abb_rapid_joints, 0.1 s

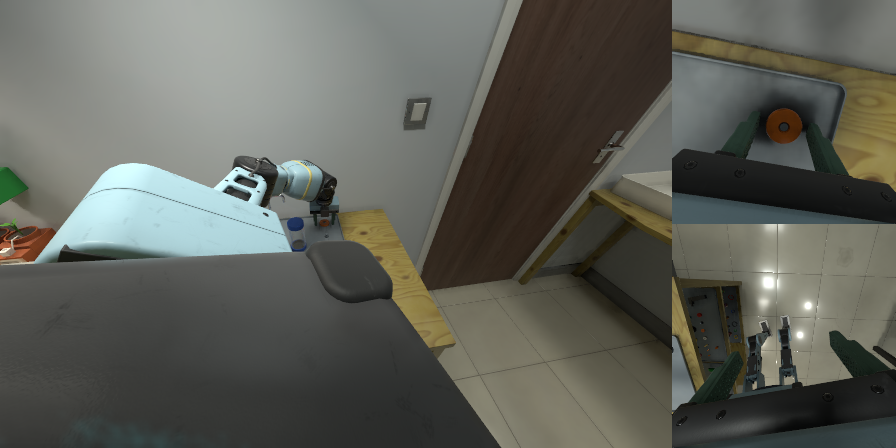R joints 106 39 -56 131 -71 115 -85, 325 -168 348, 0 0 -100, 0 -100 0, 110. L joints 70 77 -78 53 -89 57 -132, 368 763 23, 5 17 -98, 95 -31 -1, 59. Torso joints 460. Base. Head 66 39. Camera 114 78 608, 32 71 -63, 91 -41 0
T_ROB_R: MoveAbsJ [105.7,39.2,-56.1,130.6,-71.2,115.4,-85.3], vmax, fine, tool0;
T_ROB_R: g_MoveTo 110.0;
T_ROB_L: MoveAbsJ [69.9,77.4,-77.8,52.6,-88.5,57.1,-131.7], vmax, fine, tool0;
T_ROB_L: g_MoveTo 59.5;
Set_torso [460.3];
Set_base [0.0,0.0,0.0];
Set_head [66.0,39.3];

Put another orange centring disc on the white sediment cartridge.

T_ROB_L: g_MoveTo 36.5;
Set_base [-0.1,0.1,0.0];
